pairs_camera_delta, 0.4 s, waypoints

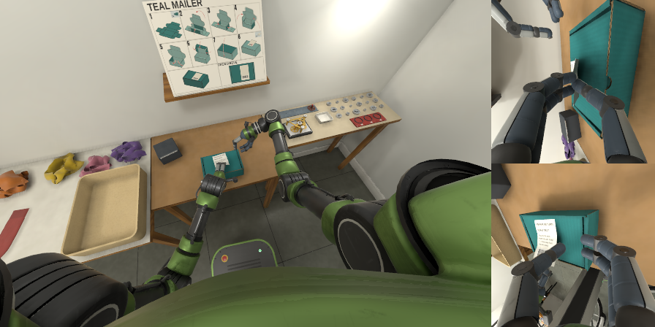R -35 -83 887, -48 56 67, 83 5 55, 23, tips 0 -20 145, 12 19 146, -12 19 147. L -119 16 839, 1 -56 83, 0 83 56, 0, tips 0 7 145, 12 -4 145, -12 -4 145. Base. Camera 851, 0 -52 -86

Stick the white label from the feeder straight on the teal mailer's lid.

R: position x=+0 y=+0 z=+0 grip=-1 thumb thumb_x=+0 thumb_y=+0 thumb_z=+0 index index_x=+0 index_y=+0 index_z=+0 middle middle_x=+0 middle_y=+0 middle_z=-1 | L: position x=-8 y=+1 z=-2 rotation rx=+0.0 ry=+1.9 rz=+3.3 thumb thumb_x=+0 thumb_y=-5 thumb_z=-2 index index_x=+0 index_y=+3 index_z=-1 middle middle_x=+0 middle_y=+5 middle_z=-2 | base forward=+0 left=+0 turn_left=+0.0
